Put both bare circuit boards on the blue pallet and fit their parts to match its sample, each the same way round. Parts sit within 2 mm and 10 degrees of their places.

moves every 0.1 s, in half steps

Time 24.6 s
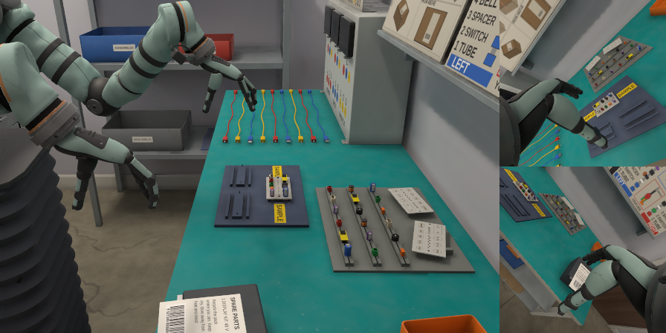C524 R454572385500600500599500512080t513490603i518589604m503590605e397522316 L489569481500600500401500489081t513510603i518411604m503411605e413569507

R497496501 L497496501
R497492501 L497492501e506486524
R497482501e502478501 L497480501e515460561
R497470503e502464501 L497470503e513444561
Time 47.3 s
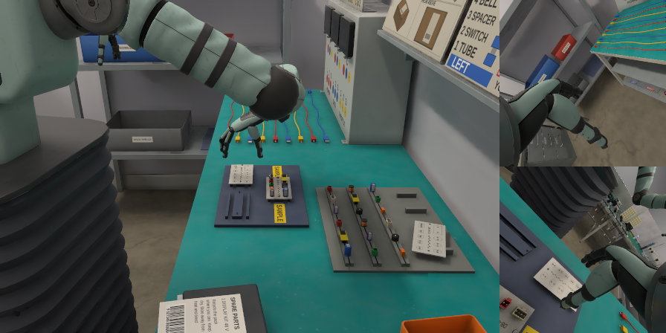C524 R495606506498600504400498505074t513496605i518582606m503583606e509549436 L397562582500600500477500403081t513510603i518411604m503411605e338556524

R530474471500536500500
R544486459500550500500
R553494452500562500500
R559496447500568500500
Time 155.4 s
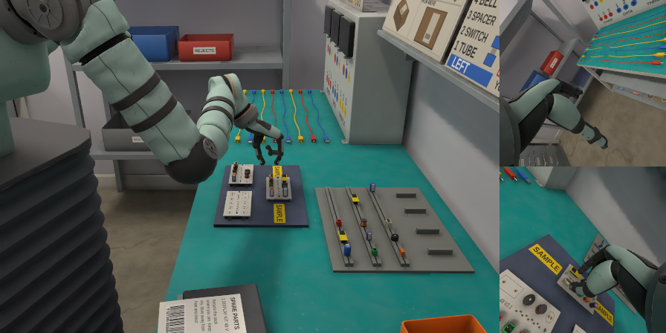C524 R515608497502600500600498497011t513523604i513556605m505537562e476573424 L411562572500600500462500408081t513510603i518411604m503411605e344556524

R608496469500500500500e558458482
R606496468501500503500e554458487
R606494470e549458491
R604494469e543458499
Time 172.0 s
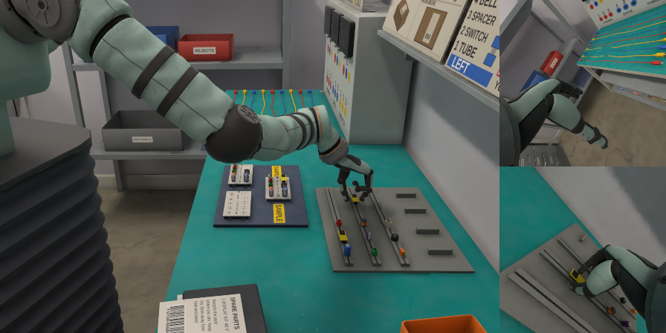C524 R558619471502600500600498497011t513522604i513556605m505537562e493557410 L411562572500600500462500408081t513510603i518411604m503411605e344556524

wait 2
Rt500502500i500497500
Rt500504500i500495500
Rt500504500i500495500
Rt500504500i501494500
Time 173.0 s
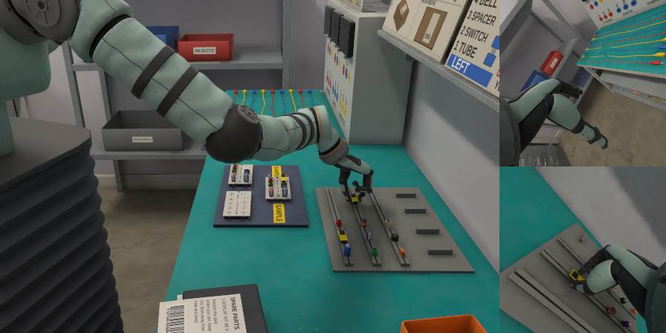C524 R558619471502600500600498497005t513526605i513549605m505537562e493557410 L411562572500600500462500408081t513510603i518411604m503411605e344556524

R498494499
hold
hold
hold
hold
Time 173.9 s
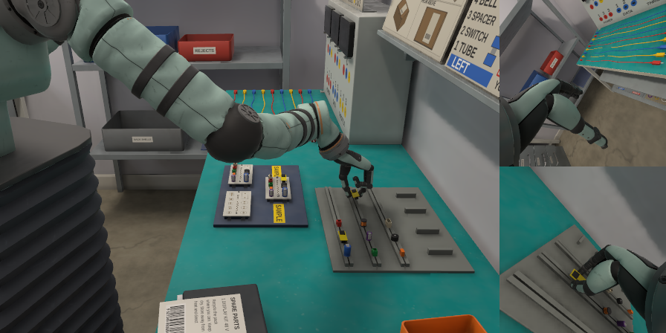C524 R558615471503600500600497497005t513526605i513549605m505537561e493556410 L411562572500600500462500408081t513510603i518411604m503411605e344556524

R490460505
R471462519
R452468535i500499500e496508509
R435480548e490518520
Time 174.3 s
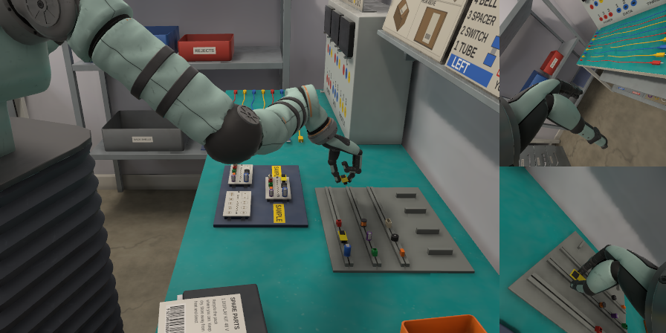C524 R551608476503600500600497497004t513526605i513549605m505537561e493557409 L411562572500600500462500408081t513510603i518411604m503411605e344556524

R420490559e482530531
R414494563i500498500e474534541
R413496565t500502500e470536546
R413496565e467534552
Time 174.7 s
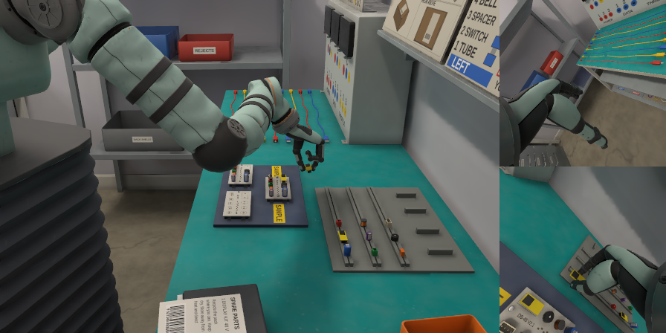C524 R534608489503600500600497497004t513526605i513549606m505537561e487564417 L411562572500600500462500408081t513510603i518411604m503411605e344556524

R411498565500498500500
R411496565
R413496565
R417498560e460520560
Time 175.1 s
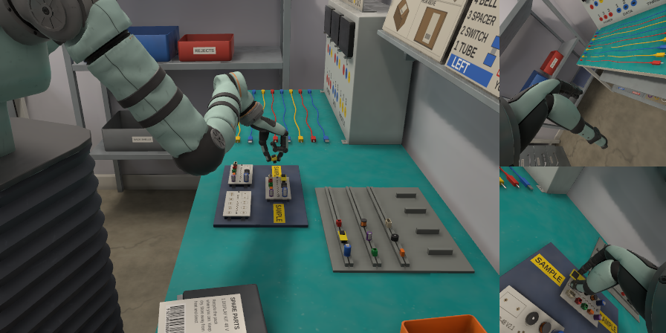C524 R512608505503600500600497498004t513526605i513549606m505537561e477571429 L411562572500600500462500408081t513510603i518411604m503411605e344556524

R425500555e465512553
R437504547
R450510536500498500500
R466518521
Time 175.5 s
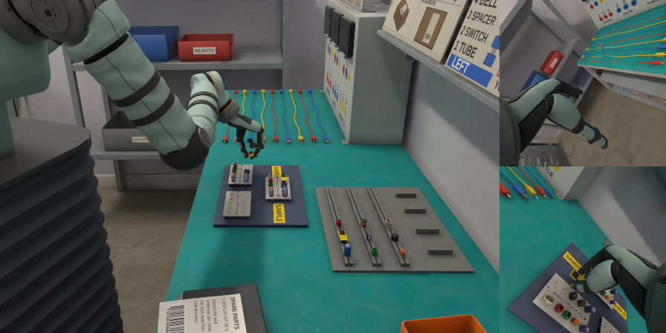C524 R500610514503600500600497499004t513526605i513549606m505537561e470574439 L411562572500600500462500408081t513510603i518411604m503411605e344556524

R483524511
R492522503
R498516499
R499506497
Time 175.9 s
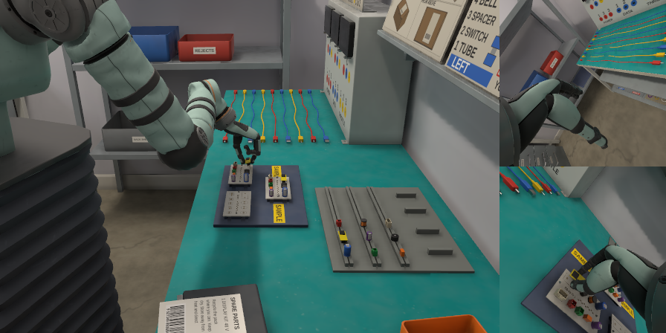C524 R498615515503600500600497499004t513526605i513549606m505537561e469574440 L411562572500600500462500408081t513510603i518411604m503411605e344556524

R499500497
hold
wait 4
R498496499503502508500
R496498499507502515500
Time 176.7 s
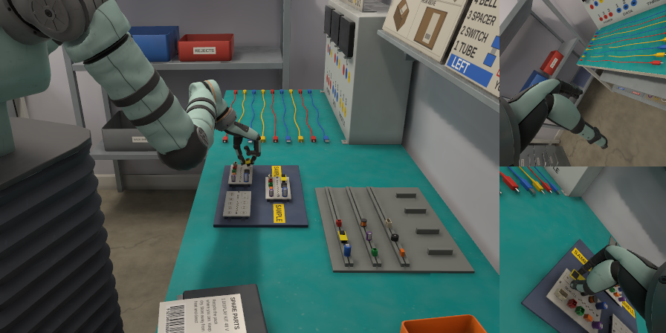C524 R498615515500600501600500498004t513526605i513549606m505537561e469574440 L411562572500600500462500408081t513510603i518411604m503411605e344556524

R497498497507502515500
R499498497506502513500e510496497
R498498499503502510500
R498496499502500507500
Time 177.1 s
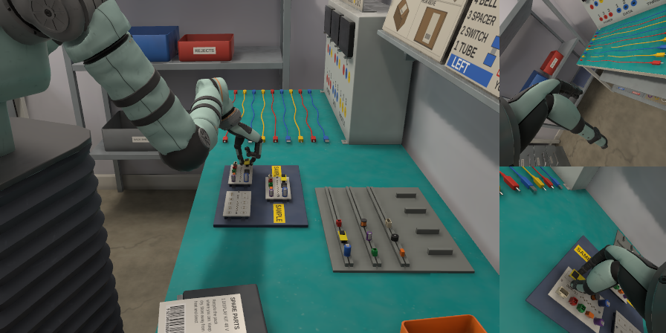C524 R498616515490599505599510497004t513526605i513549606m505537561e470574439 L411562572500600500462500408081t513510603i518411604m503411605e344556524

R498498499
hold
R499498497
R499500497
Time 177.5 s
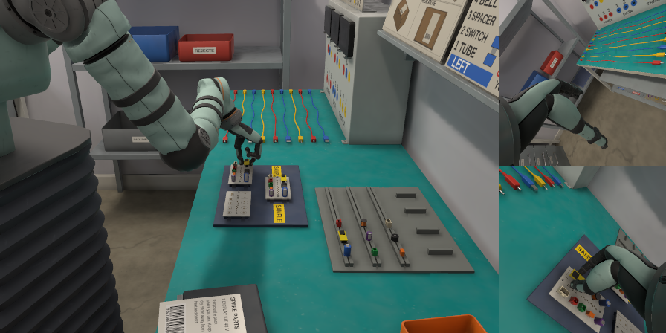C524 R498616515489599505599512497004t513526605i513549606m505537561e470574439 L411562572500600500462500408081t513510603i518411604m503411605e344556524

R498500499
R498500499
R498500499
R499500497
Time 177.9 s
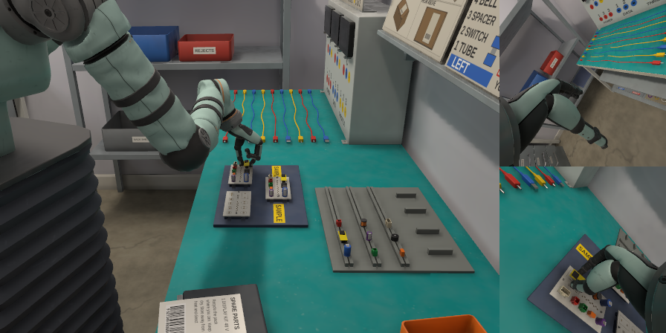C524 R497617515489599505599512497004t513526605i513549606m505537561e470574439 L411562572500600500462500408081t513510603i518411604m503411605e344556524

hold
hold
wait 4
R498498499
R498500499
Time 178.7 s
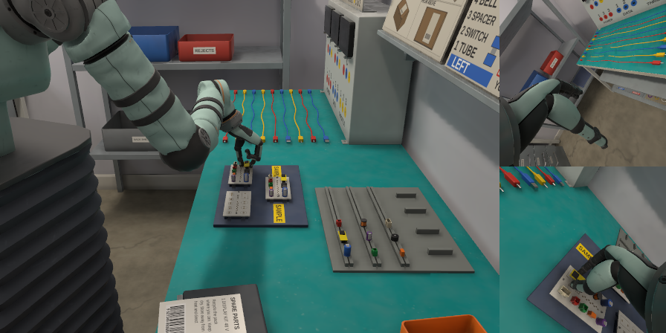C524 R498617515489599505599512497004t513526605i513549606m505537561e470574439 L411562572500600500462500408081t513510603i518411604m503411605e344556524

hold
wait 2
Rt500501500i500499500
Rt500501500i500501500
Rt500499500
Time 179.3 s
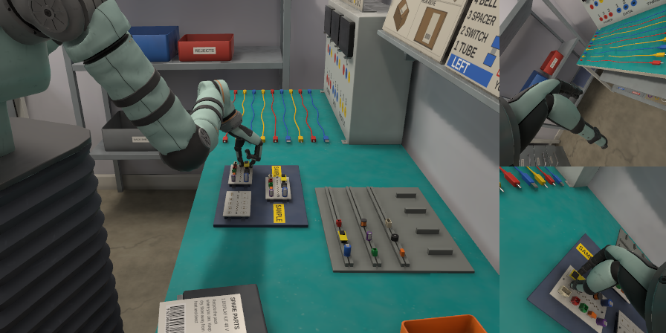C524 R498617515489599505599511497004t513526605i513549606m505537561e470574439 L411562572500600500462500408081t513510603i518411604m503411605e344556524

Rt500498500i500502500
Rt500497500i499503500
Rt500497500i499504500
Rt500497500i499509500
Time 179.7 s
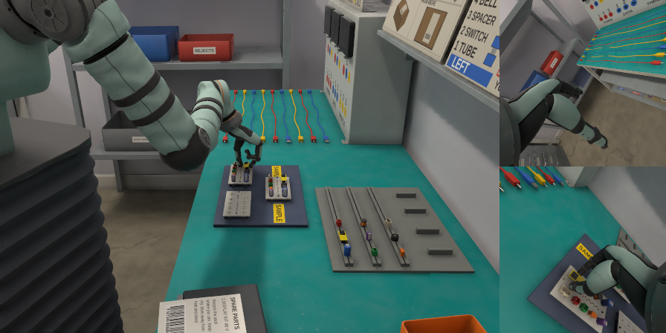C524 R497618515489599505599512497008t512523605i513550605m505537561e470574439 L411562572500600500462500408081t513510603i518411604m503411605e344556524

Rt500499499i499509500m500500501
Ri499509500
hold
R500492500i500500501
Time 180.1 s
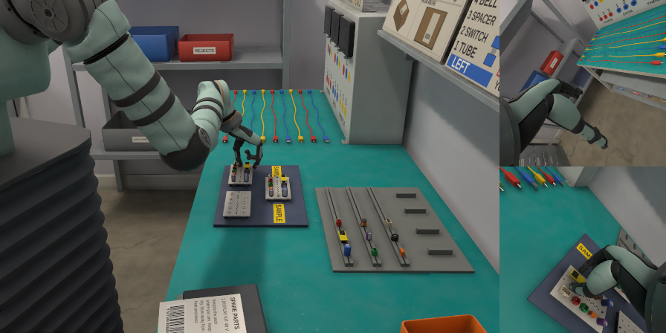C524 R498618515489599505599512497013t512522604i512560605m505537562e470574439 L411562572500600500462500408081t513510603i518411604m503411605e344556524

R498480499i500497500
R500468496
R505460493
R516462480i500499500
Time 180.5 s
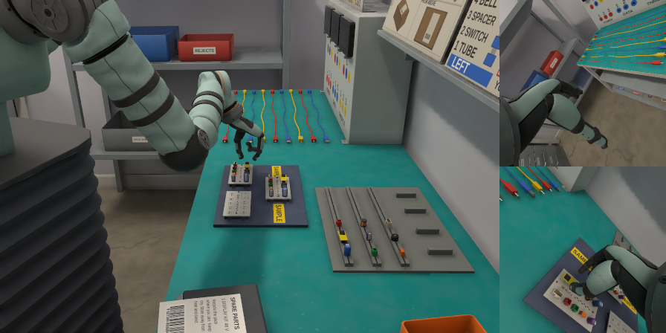C524 R499611514489599505599512497012t512522604i512557605m505537562e470574439 L411562572500600500462500408081t513510603i518411604m503411605e344556524

R537470460499500497500
R554482442e533490453
R568492429499500497500e542484439
R577496422498500495500e543480433
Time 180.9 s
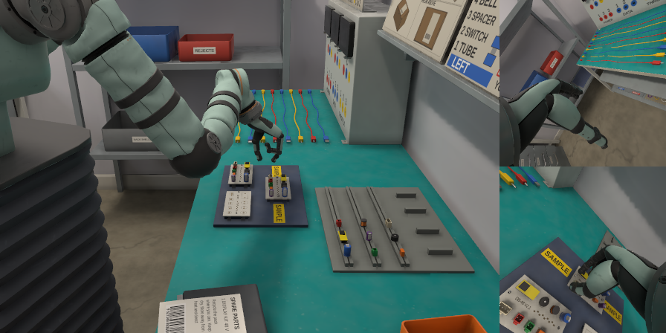C524 R512608501491599504599510497012t512522604i512556605m505537562e476572429 L411562572500600500462500408081t513510603i518411604m503411605e344556524

R578496419e539476431
R578496419500500496500e536472433
R577496420498500495500e533470436
R576496420e529466440
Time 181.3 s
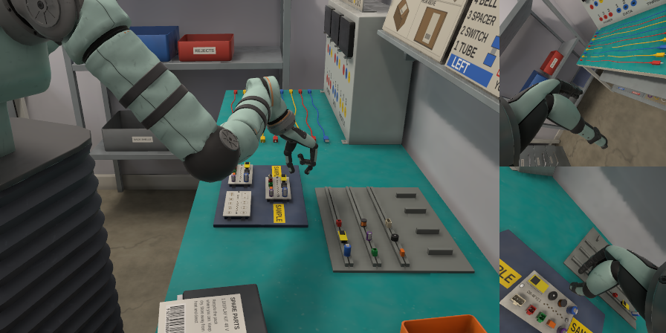C524 R531608483493600503600507497012t512522604i512556605m505537562e484566413 L411562572500600500462500408081t513510603i518411604m503411605e344556524

R576496420498500495500e526464443
R577496420
R577496420500500496500
R576496420498500495500
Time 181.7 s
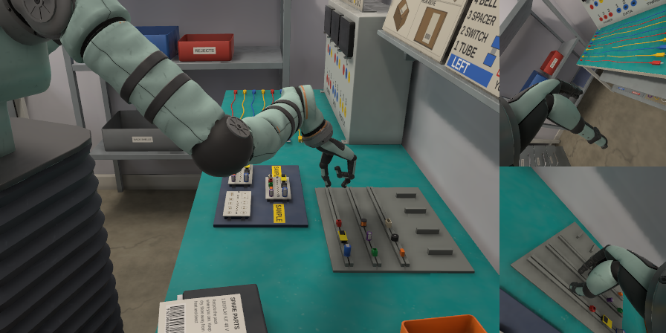C524 R549608466496600502600504497012t512522604i512556605m505537562e489558401 L411562572500600500462500408081t513510603i518411604m503411605e344556524

R576496420498500495500
R571496426
R562498434497500497500
R551502445498500495500
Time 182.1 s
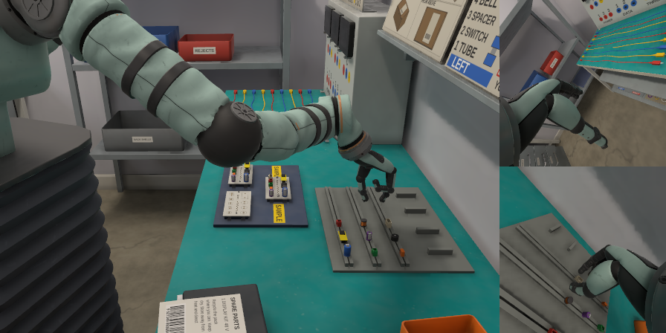C524 R565609450499600500600501497012t512522604i512556605m505537562e493552395 L411562572500600500462500408081t513510603i518411604m503411605e344556525

R538508457
R524514471
R510514485
R501510496
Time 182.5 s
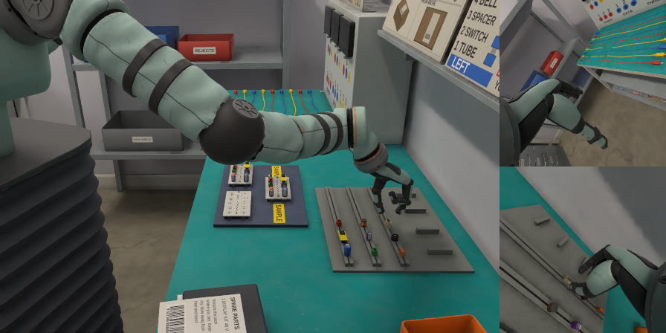C524 R570612445499600500600501497012t512522604i512556605m505537562e493550395 L411562572500600500462500408081t513510603i518411604m503411605e344556525

hold
hold
hold
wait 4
R496504499
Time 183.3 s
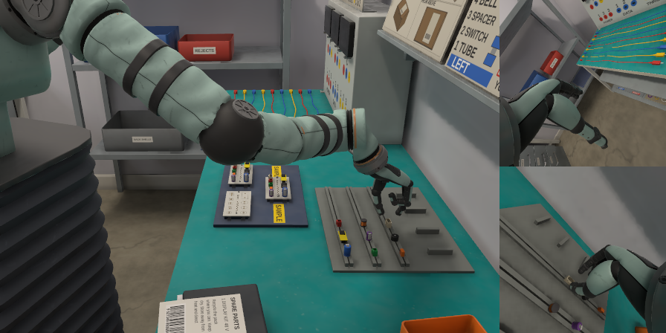C524 R570613445500600500600500497012t512522604i512556605m505537562e493551395 L411562572500600500462500408081t513510603i518411604m503411605e344556525

R496512499
R497518501
R498520499
R496516499
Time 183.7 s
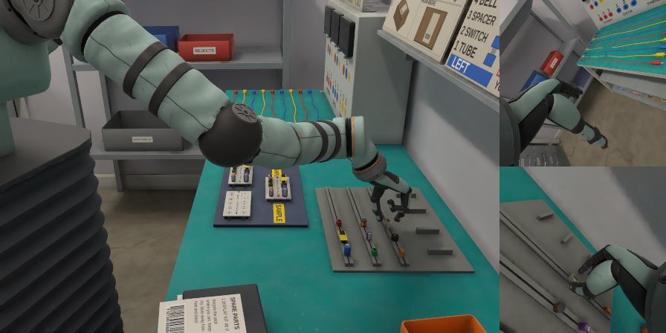C524 R570617445500600500600500497012t512522604i512556605m505537562e493553397 L411562572500600500462500408081t513510603i518411604m503411605e344556525

R496510499
hold
hold
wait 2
Rt500502500i500497500
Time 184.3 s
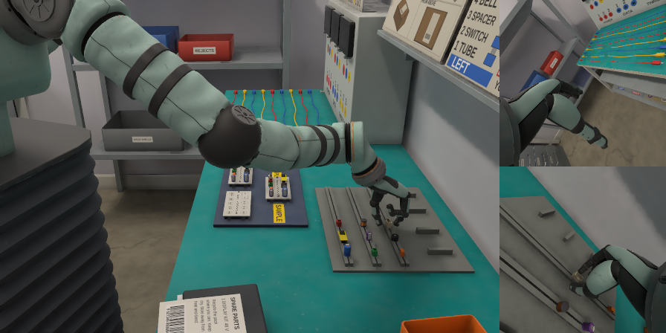C524 R570619445500600500600500497012t512522604i512556605m505537562e492553398 L411562572500600500462500408081t513510603i518411604m503411605e344556525

Rt500504500i500495500
Ri500495500
Rt500504500i501494500
Rt500503500i501494500
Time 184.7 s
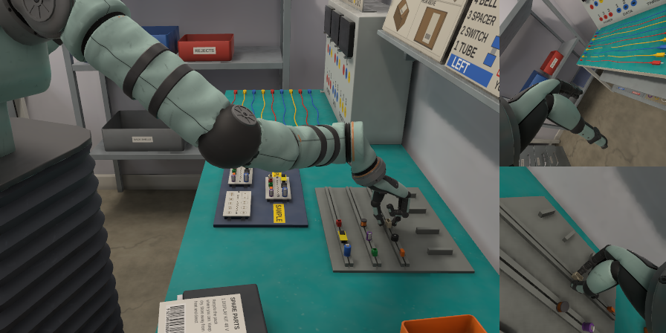C524 R570619445500600500600500497004t513527604i513550606m505537562e492553398 L411562572500600500462500408081t513510603i518411604m503411605e344556525

Rt500503500i501494500
Rt500503501i501494500
Rt501500500i500497499
Rt500502499i500495498m500500499
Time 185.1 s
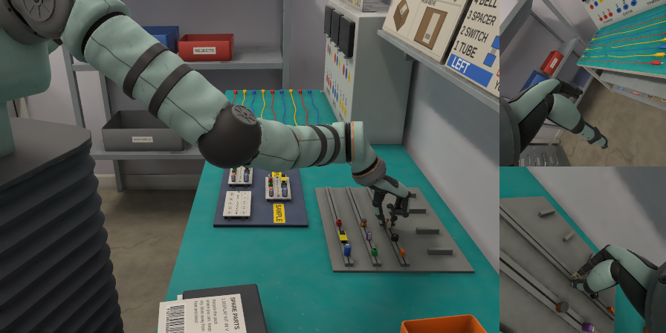C524 R570619445500600500600500497002t513527605i513547607m505537562e492553398 L411562572500600500462500408081t513510603i518411604m503411605e344556525

R496490499i500495498m500500498
R496480499t500503499i501497498m500500497e505488491
R494464500i500498498
R489454502m500500498
